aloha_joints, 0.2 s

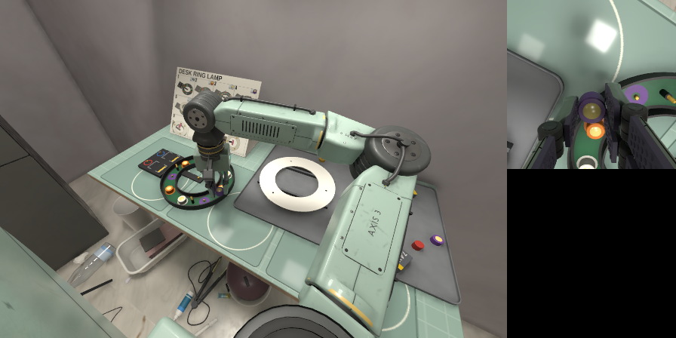R joints 13 104 -79 115 107 -94 75, 516 311 86, 0 -1 -100, -49 87 0, 24. Torso joints 586. Base. Head 28 43. Camera 229 39 521, 64 35 -68, 47 -88 0
[0.223, 1.811, -1.378, 2.010, 1.875, -1.643, 1.311, 0.20, 0.586, 0.000, 0.000, 0.000, 0.495, 0.750]

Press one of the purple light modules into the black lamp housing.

[0.085, 1.800, -1.411, 1.928, 1.837, -1.639, 1.177, 0.12, 0.587, 0.000, 0.000, 0.000, 0.495, 0.750]
